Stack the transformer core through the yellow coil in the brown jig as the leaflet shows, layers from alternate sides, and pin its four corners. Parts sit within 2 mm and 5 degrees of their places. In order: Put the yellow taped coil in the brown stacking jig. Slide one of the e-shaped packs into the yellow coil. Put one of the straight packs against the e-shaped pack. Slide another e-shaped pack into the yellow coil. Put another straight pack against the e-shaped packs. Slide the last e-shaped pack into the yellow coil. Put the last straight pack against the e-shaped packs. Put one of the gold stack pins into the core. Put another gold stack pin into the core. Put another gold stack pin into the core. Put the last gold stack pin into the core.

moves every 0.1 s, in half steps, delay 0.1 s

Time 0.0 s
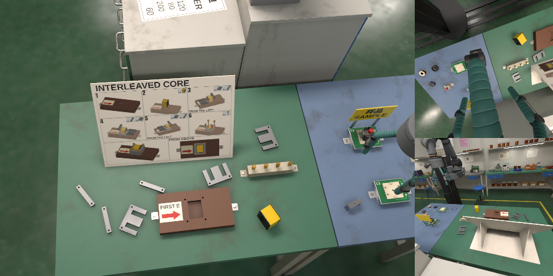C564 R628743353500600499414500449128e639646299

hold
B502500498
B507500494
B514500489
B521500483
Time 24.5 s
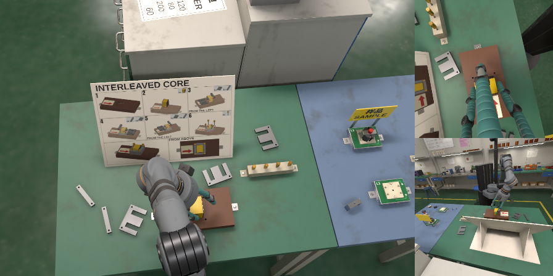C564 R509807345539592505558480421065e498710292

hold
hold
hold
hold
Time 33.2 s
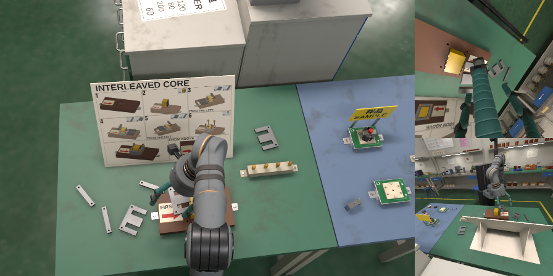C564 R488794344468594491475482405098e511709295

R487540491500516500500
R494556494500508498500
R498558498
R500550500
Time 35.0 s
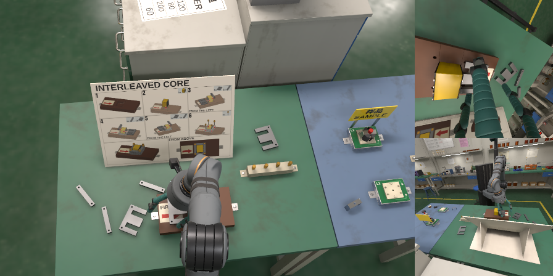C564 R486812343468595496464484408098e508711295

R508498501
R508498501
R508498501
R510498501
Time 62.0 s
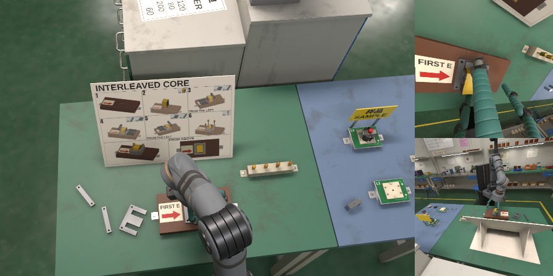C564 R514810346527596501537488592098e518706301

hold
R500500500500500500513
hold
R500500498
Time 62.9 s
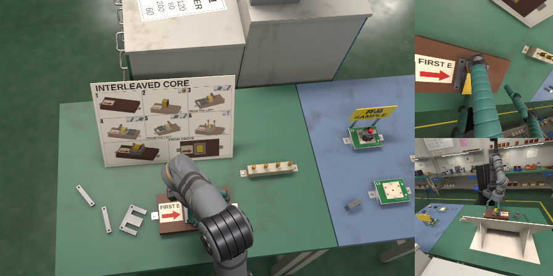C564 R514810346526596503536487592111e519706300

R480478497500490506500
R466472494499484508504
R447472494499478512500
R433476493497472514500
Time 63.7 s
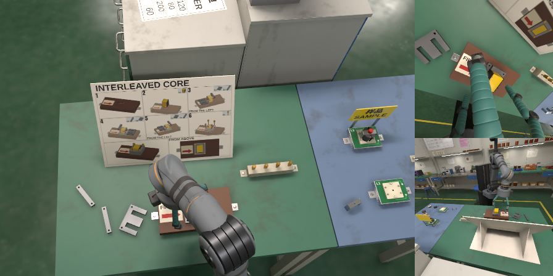C564 R495802344510599507510492599115e519705294

R425506491497468518500
R425508491497468518500
R425506489499468520500
R425506489499468520500
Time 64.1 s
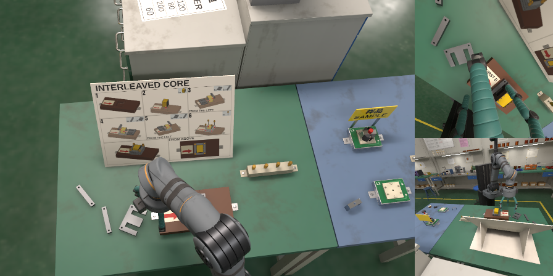C564 R478803342496600506486493599115e516705295

R427506491499468518500
R425508491497466518500
R425508489497466520500
R425506489499468520500
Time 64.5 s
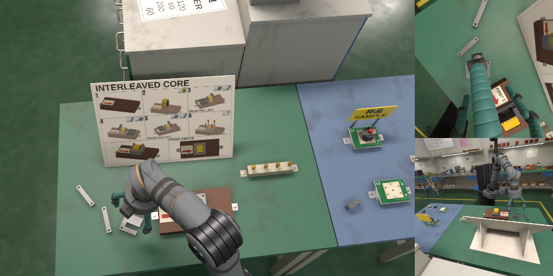C564 R462804340482598502463491592115e512707299

R425506489499468520500
R425506489497468518500
R429508491497470518500
R433510491499470518500
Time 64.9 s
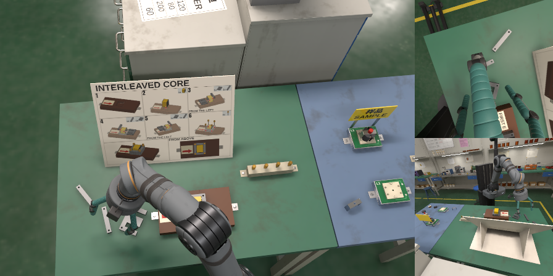C564 R446806337470595495443486581115e507710304

R445512494499476516500
R462516495499484512500
R480516499498492506500
R492510501500496504500
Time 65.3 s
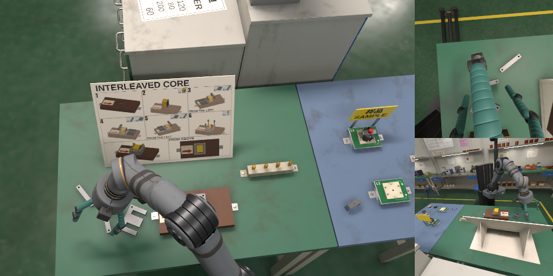C564 R434809335462592488431480570115e502714308

R498506502
R500502500
hold
hold
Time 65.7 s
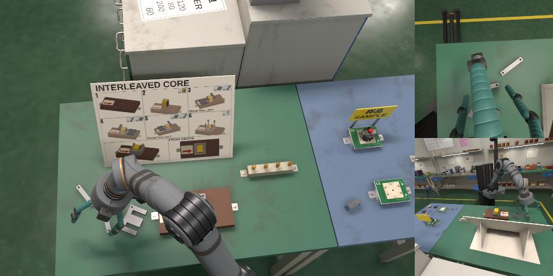C564 R433810336460591487430479568115e501715310

hold
R500510500
R502520500
R502530498
R500534498500502500495
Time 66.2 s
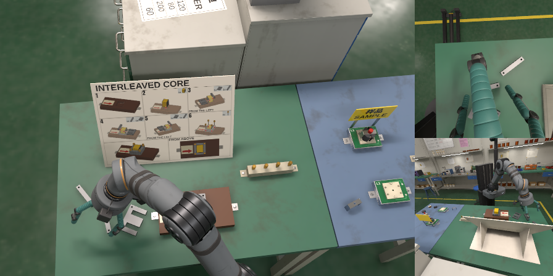C564 R433812336460591487430479568115e501716310

R500526500
R502516500
hold
hold
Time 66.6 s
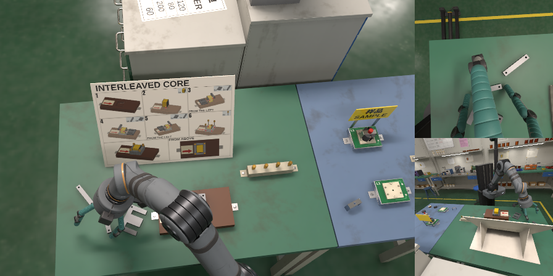C564 R433818335460591488431479569110e499717311

hold
R500500500500500498476
hold
hold
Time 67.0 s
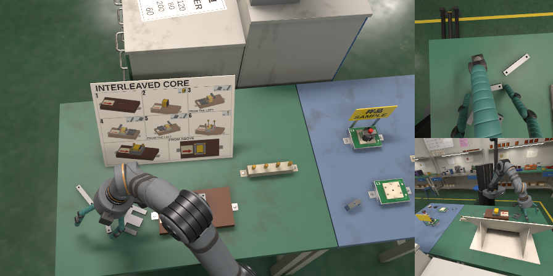C564 R433818335461591488431479569109e499717311

hold
hold
hold
hold
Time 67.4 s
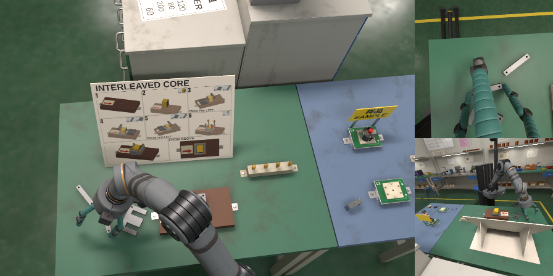C564 R433818335461591488431480569099e499717311

hold
hold
hold
R502494500
R508486501
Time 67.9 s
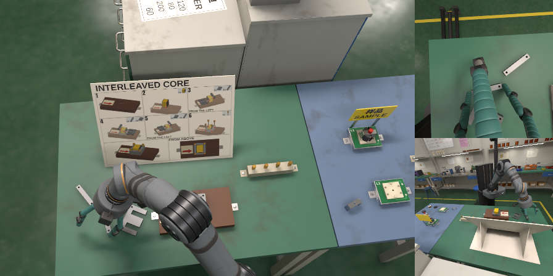C564 R433818335461591488431480569098e499717311

R524478504500502500500
R545474507500504500500
R567474511498506500500
R581476512498506500500
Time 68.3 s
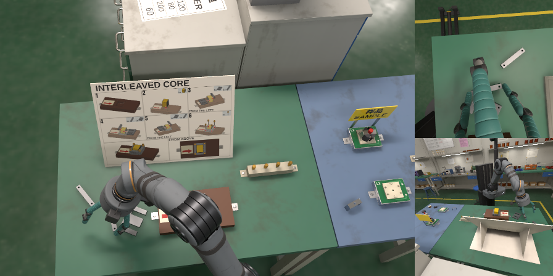C564 R440813336460591489432479570098e504715310

R591480513498508500500
R593482513498508498500
R595484515498508498500
R595484515500508498500
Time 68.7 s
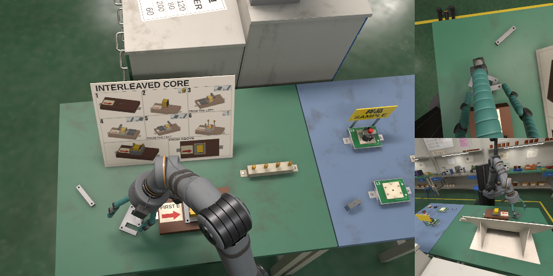C564 R459809339459591490437479575098e519710307

R595484513500508498500
R593484513498508496500
R589488514498508498500
R579492514500506498500
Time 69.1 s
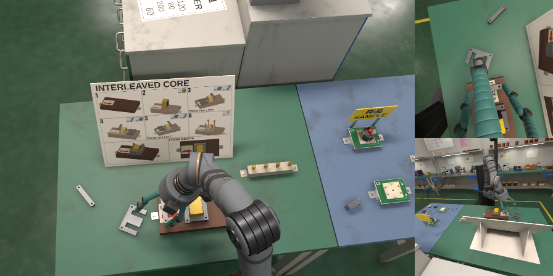C564 R480805342459591493442480579098e532706303

R559500510500506498500
R536508505
R518512503
R506510502
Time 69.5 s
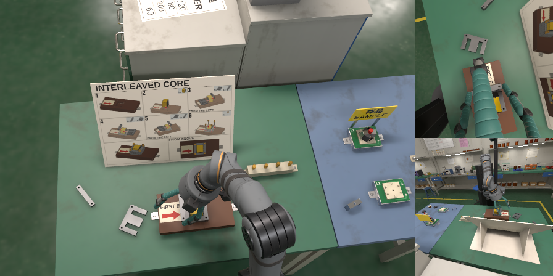C564 R491806343459591494444481581098e540706302

hold
hold
hold
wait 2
R504502500
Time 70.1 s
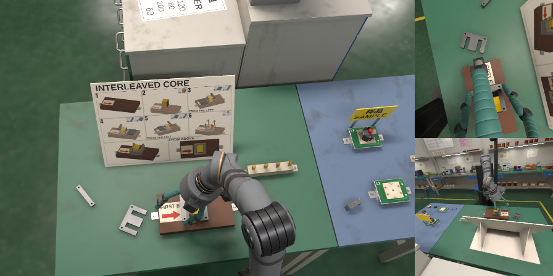C564 R491807343460591494444481581098e540706302

R506506502
R508508501
R508508501
R508506499
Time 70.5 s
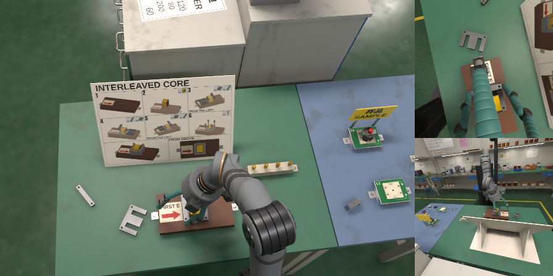C564 R493808344460591494444481581098e540706303

R506504500
R504502500
R502502500
R502502500502500498500
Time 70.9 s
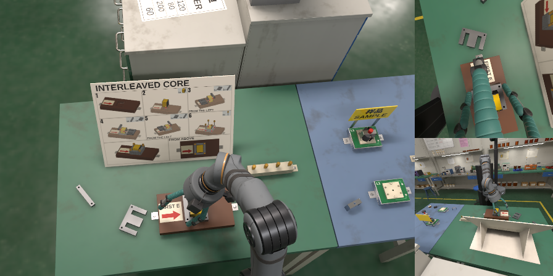C564 R494809344460591494444481581098e541706303

R502500500502500498513
R502500500500500500500
hold
hold
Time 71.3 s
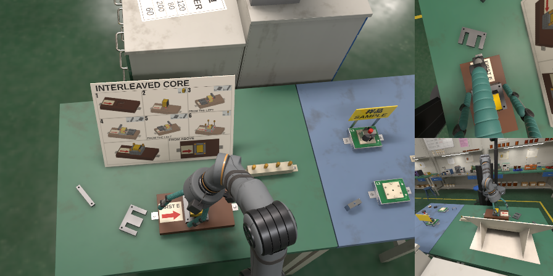C564 R494809344460591494444480581106e541706303

hold
hold
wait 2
R496494500500502500500
R490488499500504500500
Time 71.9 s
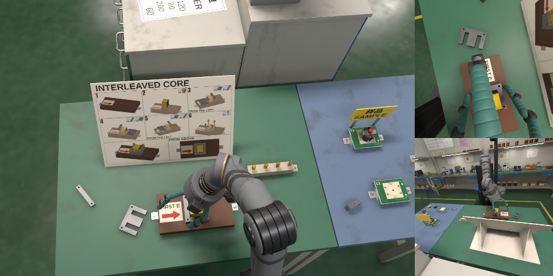C564 R494809344460591494444481581111e541706303

R472482496500508500500
R453482493500516500504
R429488493500524500500
R411496490500530500500
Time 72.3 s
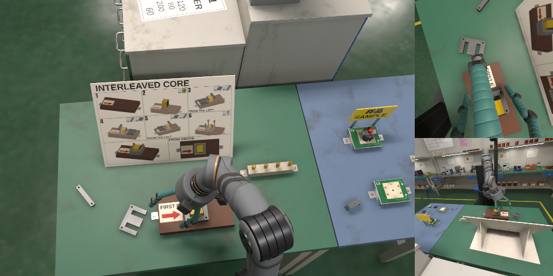C564 R486805343460592498452481586114e538705300

R401500489500532502500
R401504487502534502500
R409506489502532502500
R415508490502530502500
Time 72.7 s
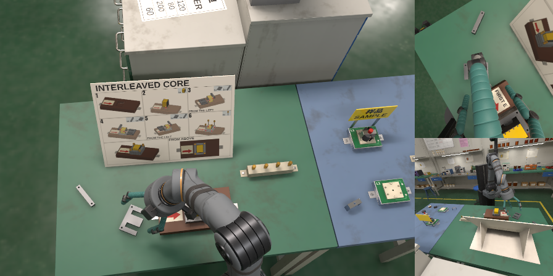C564 R466806341460591508474480595115e527705296

R433512495502524500500
R456516495500516500500
R478514498500508502500
R492512501
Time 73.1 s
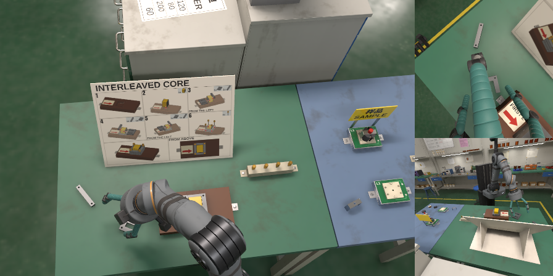C564 R453809340462591514489480597115e515705294

R498506500
hold
hold
hold
hold
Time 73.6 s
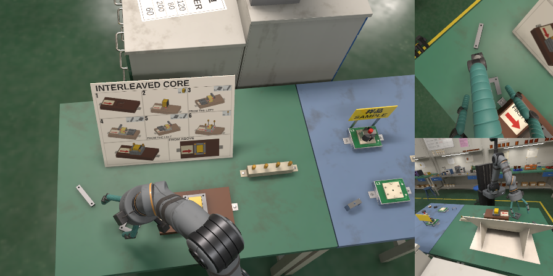C564 R453810340461591515489480597115e513706295

R500510500500500498500
R500520498
R500530498500498498500
R502534500500498498495
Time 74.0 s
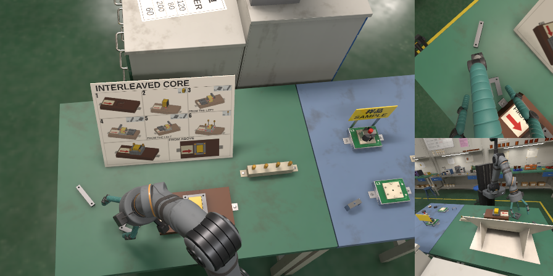C564 R452813339462591515489480597115e512706296

R502528502
R500516500
hold
hold
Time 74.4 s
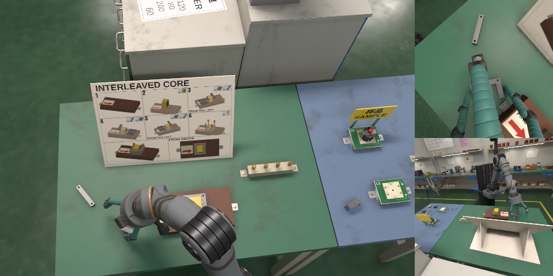C564 R453818339463592514488480597110e510708299

R500500500
R500500500500500500476
hold
hold
hold
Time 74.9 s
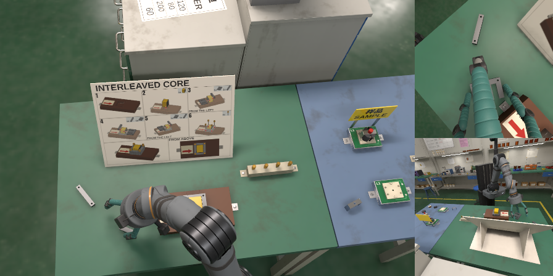C564 R453818339463592514488480597100e510708300

hold
hold
hold
hold
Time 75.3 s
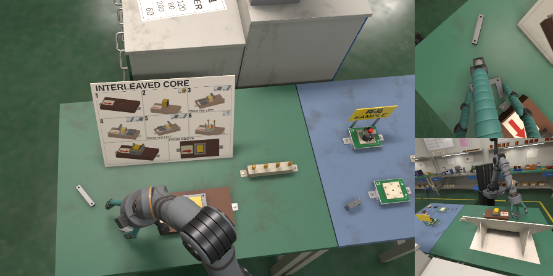C564 R453818339463592514488480597098e510708300

R502494500500498500500
R508484501500496500500
R524470502500490500500
R540458505500484500500
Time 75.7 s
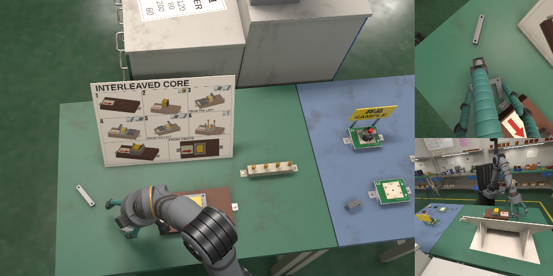C564 R453816339463592514487480597098e511707299

R557452508500476500500
R569454507498470500500
R577458508498468500500
R579464508500466500500
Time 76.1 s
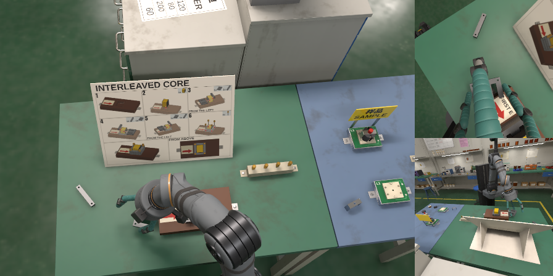C564 R465807340461592507471480594098e524705297

R575476509500468500500
R569490507498470500500
R553504506498476500500
R536512505500484500500
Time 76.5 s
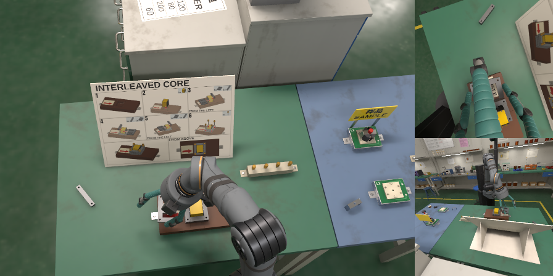C564 R481802342460592497449480584098e535705299

R518514503
R508510499500498498500
hold
hold
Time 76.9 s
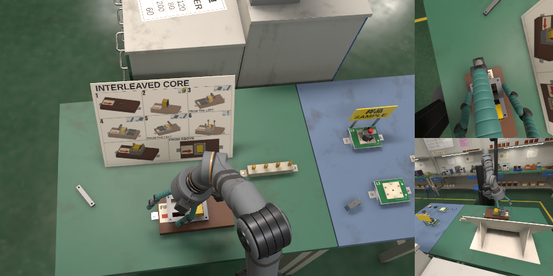C564 R486805343460592494443481580098e537706301

hold
hold
hold
R500502500
R502504500
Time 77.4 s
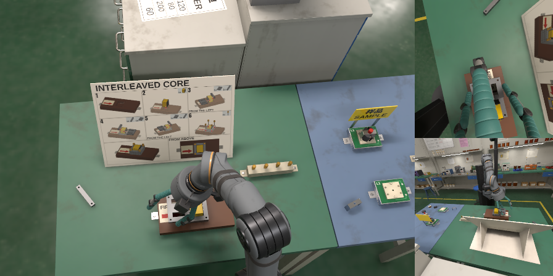C564 R486805343460592494443481580098e537706301

R502506498500500502500
R502504500
R504502500
R506500500
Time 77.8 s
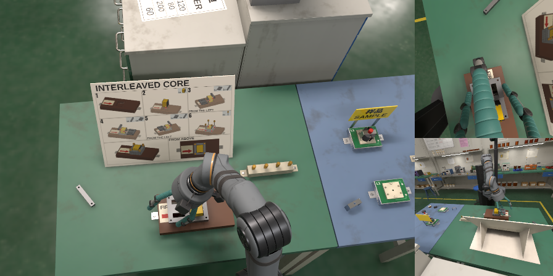C564 R486806343459591494443480580098e538706302

R508500499
R508498501
R508498501
R508498501
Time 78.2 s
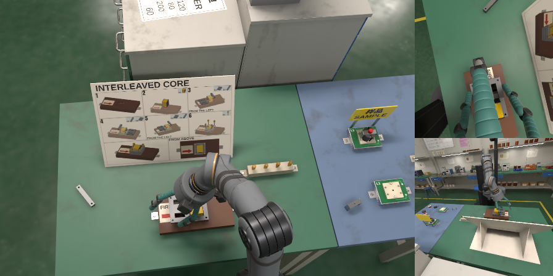C564 R487806343459591494444480580098e538706302

R508500499
R508500501
R510498501
R510498501
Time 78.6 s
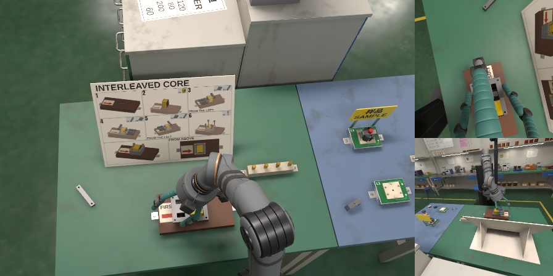C564 R489806343460591494443480580098e539706302

R512498501
R512498501
R510498501
R510500501
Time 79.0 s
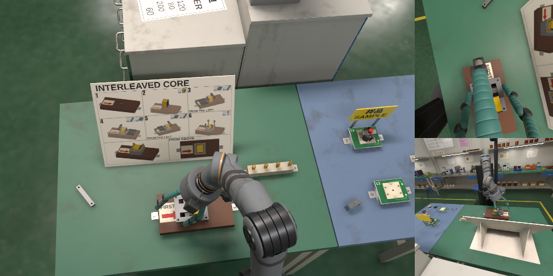C564 R492806343459591494444480580098e541706302

R510500501
R512498503
R512498503
R512498501
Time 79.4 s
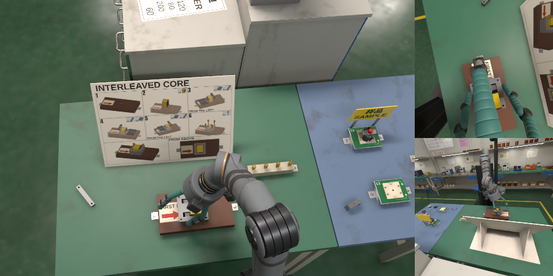C564 R494806344460591494444480580098e542706302

R510498501
R510498501
R510500501
R510500501
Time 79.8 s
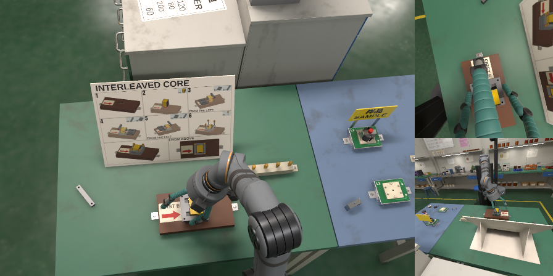C564 R496806344460591494443480580098e543706302

R510498501
R510498501
R508498501
hold
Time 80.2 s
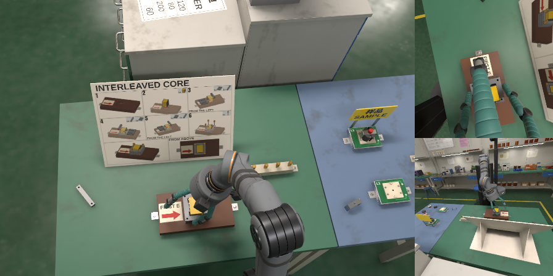C564 R498806344459591494444480580098e544706302

hold
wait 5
R500500500500498498500
R498500500
hold
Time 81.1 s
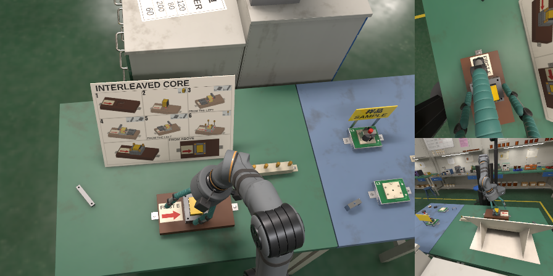C564 R498806344460591494443480580098e544706302

R500500500502500500513
hold
R500500500500500500500
hold
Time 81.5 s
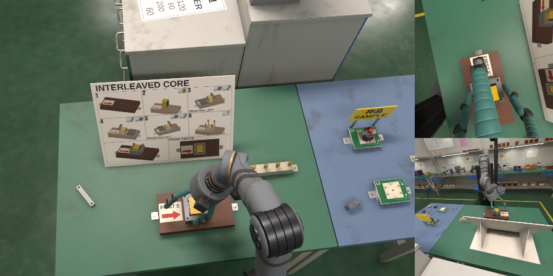C564 R498806344460592494443480580103e544706302

hold
hold
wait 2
R500492500
R496486498500498500500
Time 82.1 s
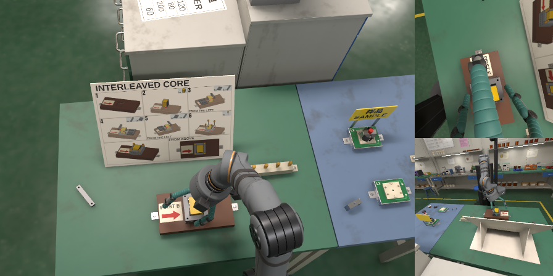C564 R498806344460592494443480580111e544706302

R480480501500496500500
R460480503500492500504
R436486505500486500500
R416494506498482502500
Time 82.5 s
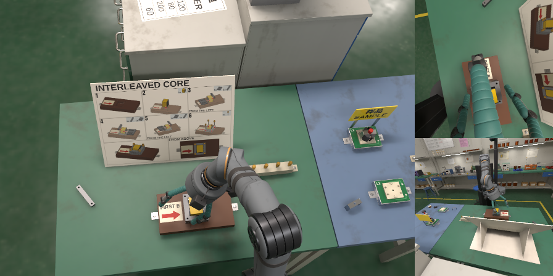C564 R494803345461592493440480578112e542706302

R404500509498482502500
R400504509500480502500
R398504507502480502500
R398504507502480502500
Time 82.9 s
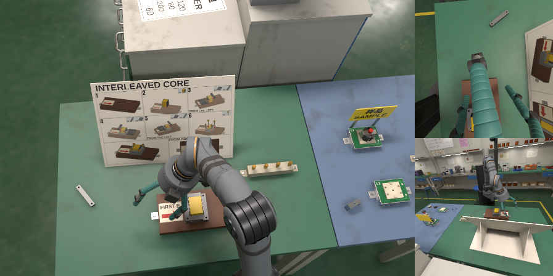C564 R474802346462591486430481569115e529709310

R398504509500480504500
R400504509500480504500
R400504509500480504500
R398504509500480504500
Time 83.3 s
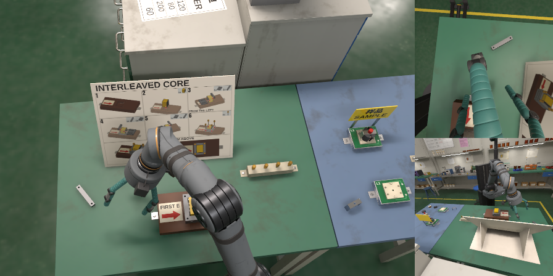C564 R453803348463591480420480557115e513717318

R400506509500482502500
R400506509502482502500
R404508509502482504500
R415510510502482504500
